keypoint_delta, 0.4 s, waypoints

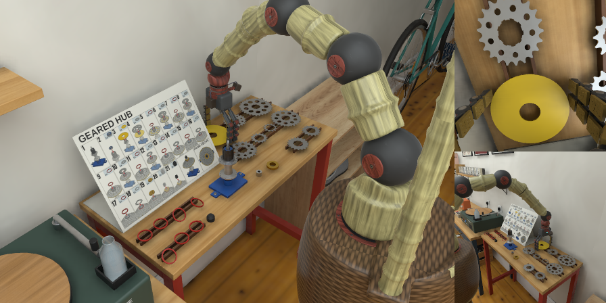R -33 907 1319, 0 100 0, 64 0 -77, 125. Base. Camera 919, 0 60 80, 100 1 0

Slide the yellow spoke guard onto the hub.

R510446491508500491494499507 B500500500
